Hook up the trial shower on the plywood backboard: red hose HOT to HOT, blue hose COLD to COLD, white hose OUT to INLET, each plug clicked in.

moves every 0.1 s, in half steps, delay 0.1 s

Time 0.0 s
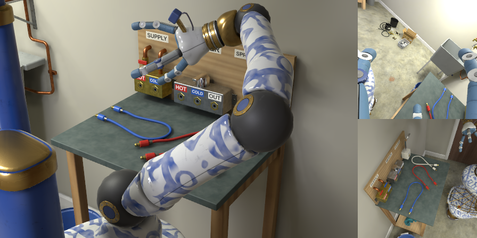C527 R479594507410540515517499599142t500418647i571541647m429541647e530587418

hold
B500503500
B501510500
B501520500
B501530500
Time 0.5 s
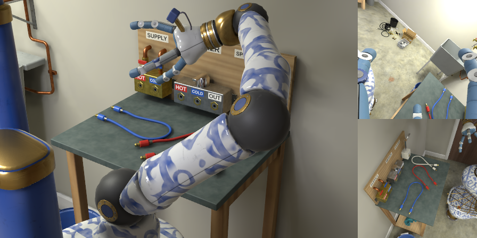C527 R476594510409540516517499599142t500418647i571541647m429541647e527587421

B502539500
B503546500
B503550499
B503554499
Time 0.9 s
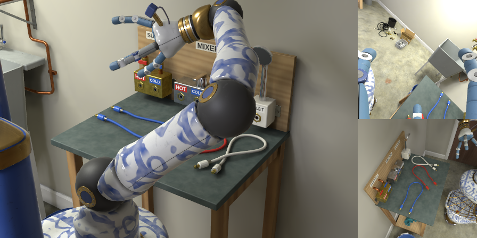C527 R462594523410540516517499599142t500418647i571541647m429541647e513587434

B503555500
B503554500
B502551500
B502547500
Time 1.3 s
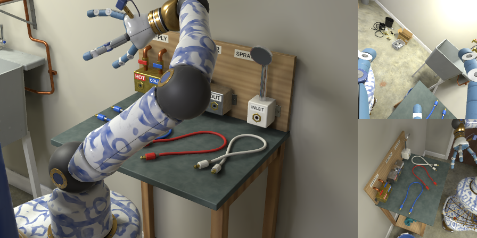C527 R445594539410540516517499599142t500418647i571541647m429541647e496587450

B502541500
B502533499
B501524499
B501514500
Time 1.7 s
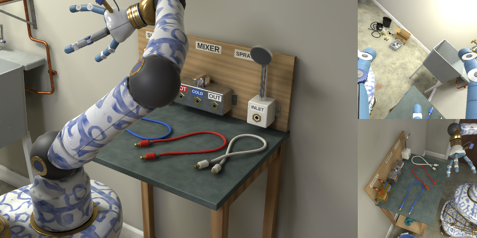C527 R434594549410540516517499599142t500418647i571541647m429541647e485587460

hold
hold
hold
hold
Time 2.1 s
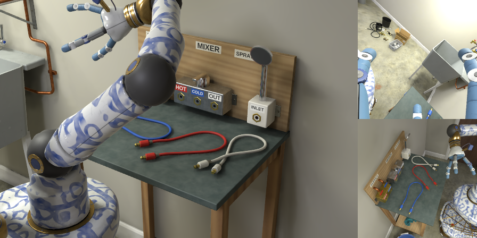C527 R433594550410540516517499599142t500418647i571541647m429541647e484587461

hold
hold
Rt500504500i496498500m504498500
Rt500515504i484491504m516491504
Rt500518504i475486506m525486506
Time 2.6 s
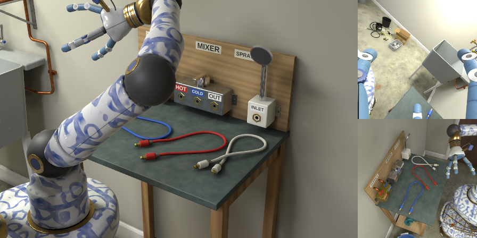C527 R433594550410540516517499599135t500424648i565538648m435538648e484587461

Rt500517503i475486504m525486504
Rt500512501i475486501m525486501
Rt500510500i477486499m523486499
Rt500510498i480488498m520488498
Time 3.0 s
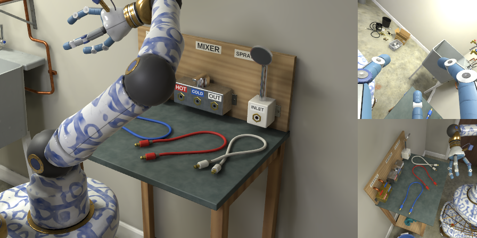C527 R433594550410540516517499599074t500443651i534520652m466520652e484587461

Rt500511497i482489497m518489497
Rt500512496i483490496m517490496
Ri484491496m516491496
hold
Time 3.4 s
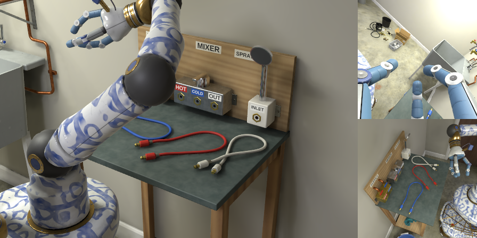C527 R433594550410540516517499599032t500458647i513507648m487507648e484587461

hold
hold
R500498500501500498500
R499496502504502495500e487488495
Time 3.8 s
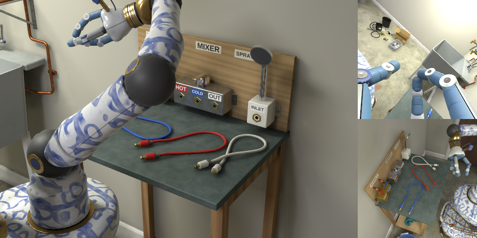C527 R433594550410540516517499599023t500459646i507504647m493504647e484587461

R497494503507504492500e471476492
R493494506509506486500e455464488
R491494512511508481500e440454491
R491494518513508477500e425444496
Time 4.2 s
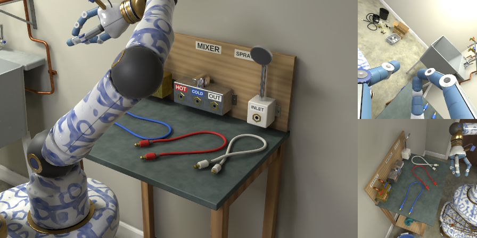C527 R432593552415547522520491597023t500459646i507504647m493504647e475579458

R490500526513508475500e413440504
R491508535512506473500e402438517
R496520545510506467500e393440535
R503534555506504466500e391444554
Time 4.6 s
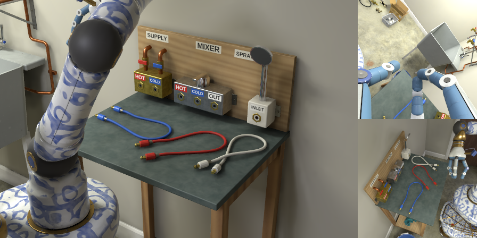C527 R431596559428562531522478595023t500459646i507504647m493504647e454566462

R511548562503502469500e396452575
R522564568500502472500e408462594
R536582569494500475500e423474610
R552598566491498478500e446488625
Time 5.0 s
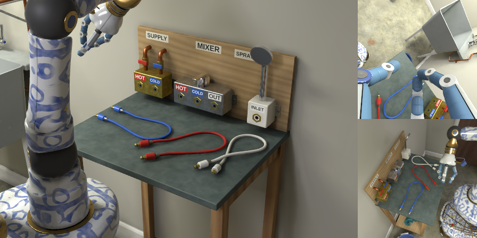C527 R436610573442576531517474595023t500459646i507504647m493504647e434558482

R564612558491498484500e467504631
R573622546490498488500e491518629
R580628532489498494500e516528623
R580628519490498498500e533538612
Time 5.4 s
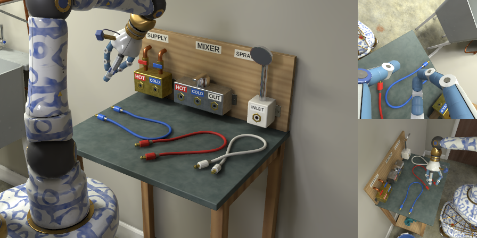C527 R452636583448582523512481597023t500459646i507504647m493504647e432561511

R577626505492500504500e547544598
R571618492494500504500e555546582
R563606485495502507500e557546566
R552592481497502508500e554544550
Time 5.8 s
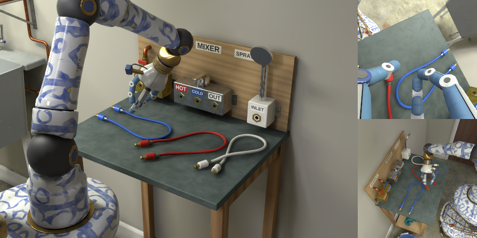C527 R467662582444581519513486598023t500459646i507504647m493504647e443571530

R542578479498502506500
R530560481499502504500
R518540485499502502500
R509520493499502502500
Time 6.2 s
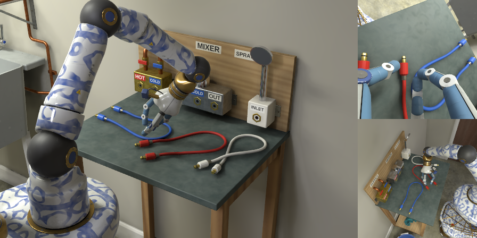C527 R474675578441578519515488598023t500459646i507504647m493504647e452579536

hold
R500500500
hold
hold
R498516506
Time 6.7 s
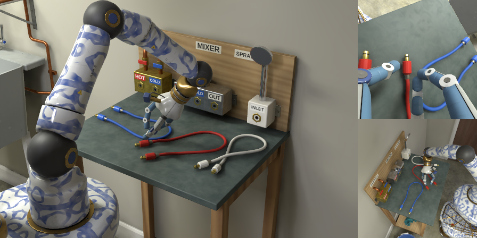C527 R474676578441578519515488598023t500459646i507504647m493504647e452579536

R497534514500498500500
R497540514
R498536510
R498528506
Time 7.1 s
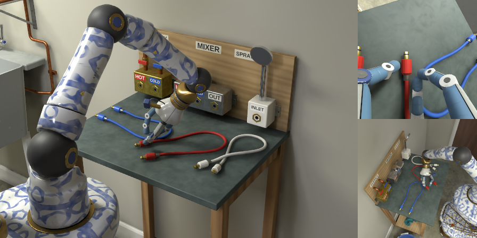C527 R474684580440578518514488598023t500459646i507504647m493504647e454583540

R499522502
R500512500
hold
hold
